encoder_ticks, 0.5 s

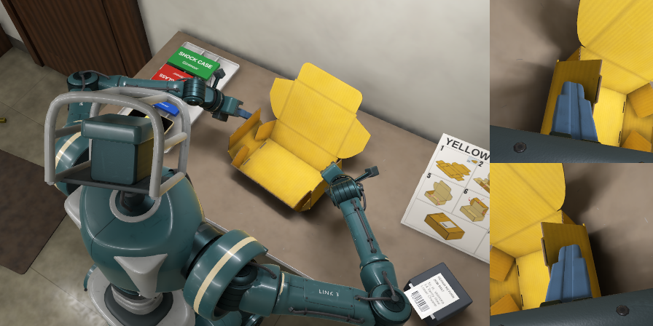R joints 67 59 -84 111 57 -40 -109, 526 -177 131, 56 41 -72, 0 -87 -49, 0. L joints 59 55 -73 111 55 -46 -111, 526 158 131, 55 -41 -73, 1 -87 50, 0. Torso joints 383. Base. Camera -171 -498 1366, 38 37 -84, 65 -76 -4
2809,2718,1096,3307,2695,1591,802,0,2715,2676,1216,3306,2671,1524,789,0,383,0,0,2048

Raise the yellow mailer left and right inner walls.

2807,2595,1103,3307,2584,1487,921,0,2727,2549,1204,3300,2564,1423,892,0,382,0,0,2048
